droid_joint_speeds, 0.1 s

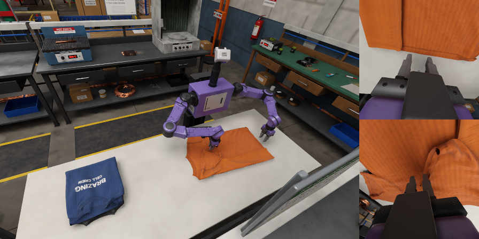R joints 75 52 93 125 -61 -106 36, 362 -134 868, -13 5 -99, 94 -32 -14, 20. L joints 65 69 111 112 46 111 89, 463 310 894, 0 0 -100, -100 10 0, 39. Torso joints 729. Base. Camera 995 -778 1909, -65 35 -67, 42 91 7

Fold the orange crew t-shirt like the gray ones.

[0.02, 0.00, 0.07, 0.07, 0.12, -0.12, 0.01, 0.79, -0.01, -0.01, 0.00, -0.01, 0.00, -0.01, 0.00, 0.59, 0.003, 0.000, 0.000, 0.00]
